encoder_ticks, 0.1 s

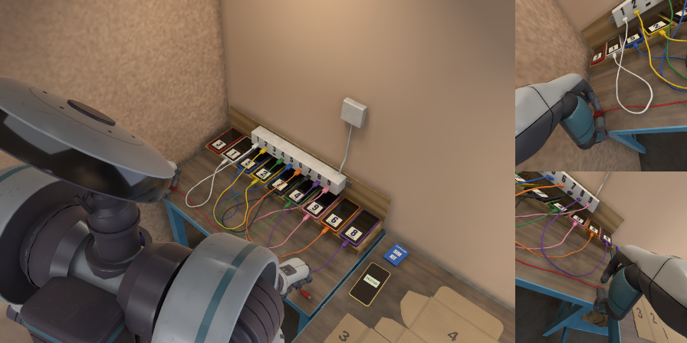R joints -14 13 -20 138 -34 -83 47, 375 -195 46, 10 -12 -99, 87 -47 15, 5, tips 25 40 134, 26 76 136, 9 55 93. L joints 5 22 5 116 18 -71 8, 563 347 31, 5 0 -100, -100 -4 -5, 5, tips 24 -40 133, 27 -77 135, 9 -54 93. Torso joints 554. Base. Camera -217 -361 1177, 62 29 -72, 41 -91 -1
1887,2197,1821,3620,1663,1103,2586,5,25,40,134,26,76,136,9,55,93,2106,2295,2103,3369,2254,1237,2139,5,24,-40,133,27,-77,135,9,-54,93,554,0,0,2048

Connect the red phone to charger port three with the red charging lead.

1879,2205,1876,3620,1779,1112,2564,5,25,40,134,26,76,135,8,55,92,2107,2295,2103,3370,2254,1236,2140,5,24,-40,133,27,-77,135,9,-54,93,553,0,0,2048
